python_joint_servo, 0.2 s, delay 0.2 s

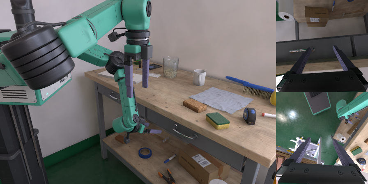R joints 105 37 -80 110 109 -103 103, 427 -80 416, 0 0 -100, 45 89 0, 80. L joints 68 21 -125 79 -159 88 -40, 475 250 60, 61 64 -47, -72 69 0, 80. Torso joints 834. Camera 479 -656 648, -8 92 -39, 100 9 -1
right.servo_j([1.840, 0.650, -1.397, 1.922, 1.897, -1.804, 1.793])
right.gripper.move(0.080)
left.servo_j([1.192, 0.367, -2.178, 1.377, -2.774, 1.542, -0.694])
left.gripper.move(0.080)
torso.move(0.834)

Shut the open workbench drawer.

finish()
